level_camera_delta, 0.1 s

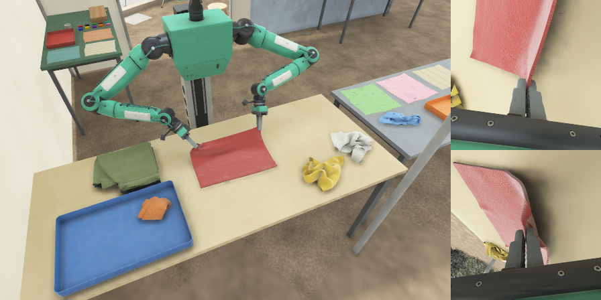R -177 999 1012, 63 74 -25, -30 52 80, 4. L 168 1001 1145, 1 84 -54, -30 52 80, 3. Base. Camera 1870, -1 72 70, 100 2 0

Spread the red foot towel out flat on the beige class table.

R488526530493500498496 L489525530493500497498 B500500500
